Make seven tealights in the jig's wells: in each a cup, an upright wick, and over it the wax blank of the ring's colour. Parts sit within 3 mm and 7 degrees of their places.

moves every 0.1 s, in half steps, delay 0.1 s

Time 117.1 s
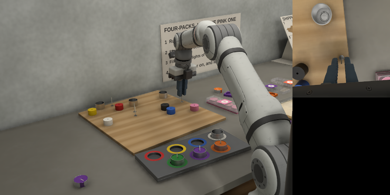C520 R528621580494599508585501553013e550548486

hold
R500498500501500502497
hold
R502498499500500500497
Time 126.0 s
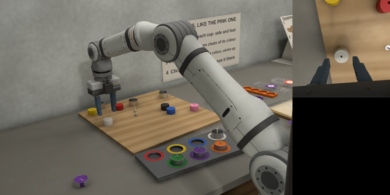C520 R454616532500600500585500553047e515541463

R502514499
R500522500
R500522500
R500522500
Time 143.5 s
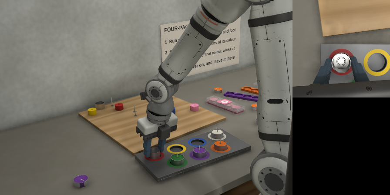C520 R496625468486596523585500553039e554503413

R500500500500500500509
hold
hold
hold
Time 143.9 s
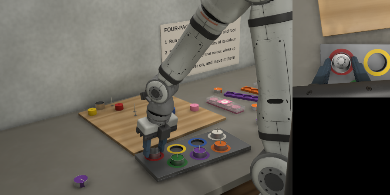C520 R496625468485596523585500553047e554503413

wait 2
R500494500
R500486500
R500476500
R500468500
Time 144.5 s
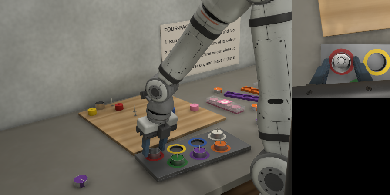C520 R496624468485596523585500553048e556502412

R498464507
R496462519497500499500
R492466540497500497500
R488472558494500496500
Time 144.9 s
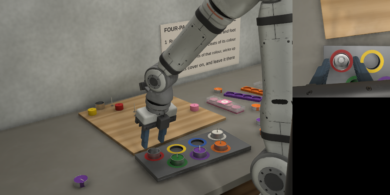C520 R496617470486596522585500553048e558502410

R485482579494500496500
R482490593492500495500
R481496602492500495500
R480500604492500495500
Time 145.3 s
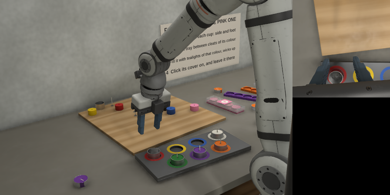C520 R493613485488598518585500553048e552504419

R480500604493500494500
R478500603493500494500
R480500604493500494500
R480500604492500497500
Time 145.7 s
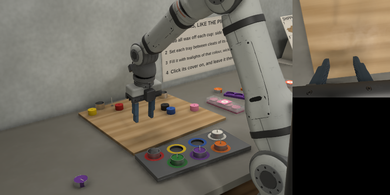C520 R488612506493599511585500553048e542510435

R480500604492502497500
R480502602492502495500
R481504602493500494500
R480508598493500494500
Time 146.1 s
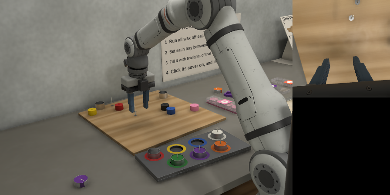C520 R483612530497600504585501553048e532525457

R484510586494500496500
R486512568495500498500
R492512546
R495510526500500500500
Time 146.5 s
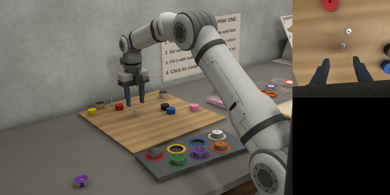C520 R480615547500600499585501553048e527539470

R498508511
R499506503
hold
hold
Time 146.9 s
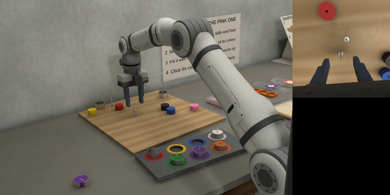C520 R480617549500600499585501553048e527540472

hold
hold
R500504500500500500465
R500512500
R500516500
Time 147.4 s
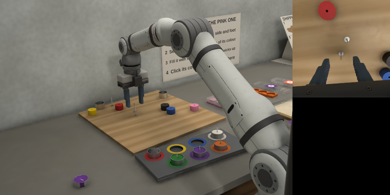C520 R479617549500600499585501553047e526540471

R500516500
R500512500
R500510500
hold
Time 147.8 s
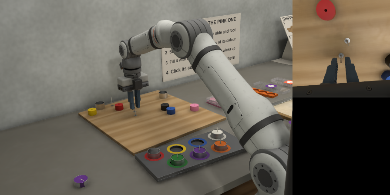C520 R479620549500600499585501553013e526541472

hold
hold
R500500500500500500497
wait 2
R500500500500500500497
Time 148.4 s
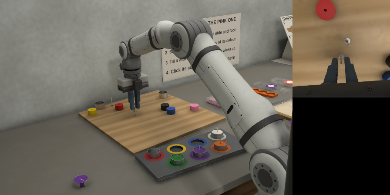C520 R479621549500600499585501553011e526541472

hold
R502500499500500500497
hold
hold
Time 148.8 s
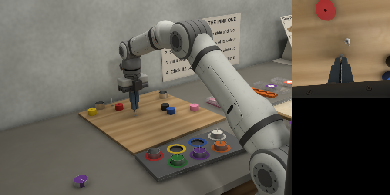C520 R479621549500600499585501553002e526541472

R500496500
R499490498
R499480498
R500470500
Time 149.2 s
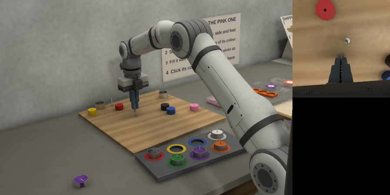C520 R479620549500600499585501553001e526541472

R499462498
R502458493
R503456480
R507458463
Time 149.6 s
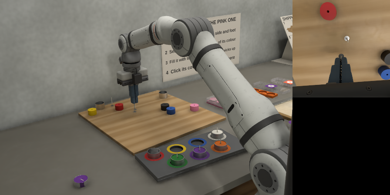C520 R480612548500600499585501553001e527538469

R513464439
R518472418
R520482402
R521492393
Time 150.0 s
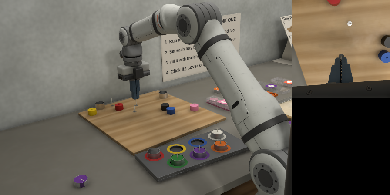C520 R482606537500600500585500553001e531528461

R522496391
R522498391
R520498391
R523500393
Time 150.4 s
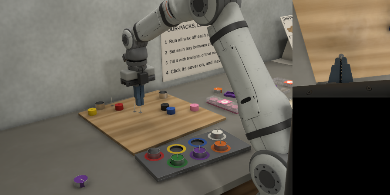C520 R487605515500600500585500553001e537515444

R523500393
R522504391
R520510391
R522516395
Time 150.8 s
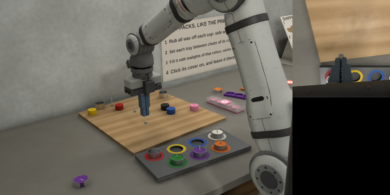C520 R491606492500600500585500553001e545507429

R519520405
R516522419
R512522442
R508520465
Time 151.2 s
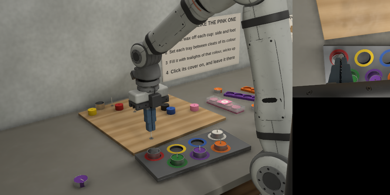C520 R496610473500600500585500553001e552503417

R504518483
R500514494
R499508498
hold
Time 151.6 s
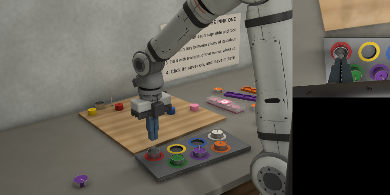C520 R497613468500600500585500553001e553503416

hold
hold
R500506500
R500512500
R500516500
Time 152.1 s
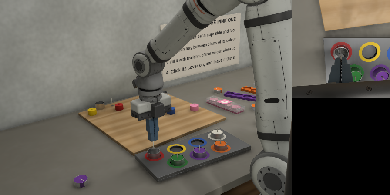C520 R497614468500600499585500553002e552503416

R500518500
R500518500
R500518500
R498516501
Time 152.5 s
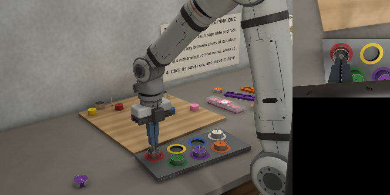C520 R497618468500600499585500553002e551504418

R500516500
R500512500
R500508500
hold
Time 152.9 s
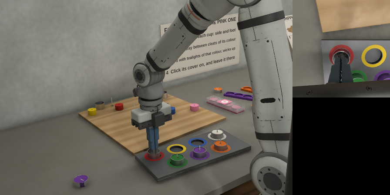C520 R497621468500600499585500553002e549504419

hold
hold
R500498500500498500514
hold
R500500500500500500500
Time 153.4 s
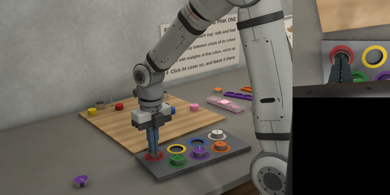C520 R497621468500600499585500553002e549504419

hold
hold
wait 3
R500494500500500500532
R500486500
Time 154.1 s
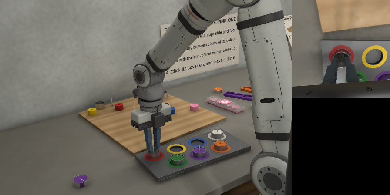C520 R497622468500600499585500553016e549504420

R500478500
R501472502
R498470507
R494470517
